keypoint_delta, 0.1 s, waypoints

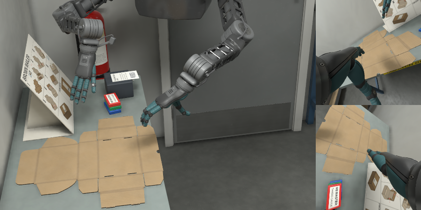R -306 910 1719, -4 92 39, -31 36 -88, 30, tips 56 104 74, 27 144 97, 4 153 102, -18 145 97. L -24 954 1508, -6 100 -2, 95 7 32, 96, tips 15 36 106, 21 -130 107, 4 -130 108, -13 -131 104. Base. Camera 1897, -3 51 86, 100 5 0

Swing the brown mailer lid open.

R500538500502499504499502496t500500501i500500500r500499501 L500538500t499501500i500500500m500501501r500500500 B500500500
